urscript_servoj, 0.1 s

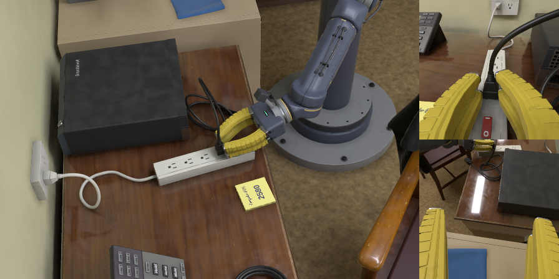R joints 26 60 -34 120 -119 62 -29, 532 -251 279, 40 63 -67, 80 -59 -8, 110. L joints 31 -5 21 48 82 -41 99, 823 181 62, 89 -39 -23, -39 -92 6, 20. Camera 1530 856 1225, -46 -46 -76, -66 75 -6
servoj([0.4596, 1.0465, -0.5924, 2.0966, -2.0734, 1.0865, -0.4990]) # right
rq_move(0) # right
servoj([0.5360, -0.0842, 0.3652, 0.8363, 1.4353, -0.7113, 1.7246]) # left
rq_move(208) # left

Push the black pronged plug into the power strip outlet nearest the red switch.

servoj([0.4626, 1.0439, -0.5946, 2.0929, -2.0739, 1.0888, -0.5008]) # right
servoj([0.5510, -0.0790, 0.3849, 0.7709, 1.4750, -0.7048, 1.6429]) # left
rq_move(254) # left
